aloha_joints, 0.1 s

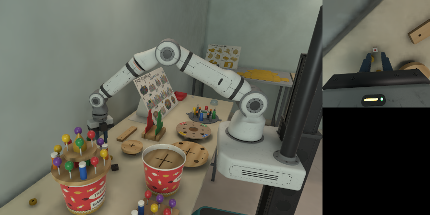R joints -8 58 74 0 48 50, 713 89 49, 0 0 -100, -68 -74 0, 26. Torso joints 501. Base. Camera 235 964 642, 20 -90 -39, -97 -23 4
[-0.135, 1.009, 1.295, 0.003, 0.839, 0.876, 0.24, 0.501, 0.000, 0.000, 0.000]

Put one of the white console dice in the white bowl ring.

[-0.133, 1.020, 1.285, 0.004, 0.837, 0.873, 0.24, 0.501, 0.000, 0.000, 0.000]
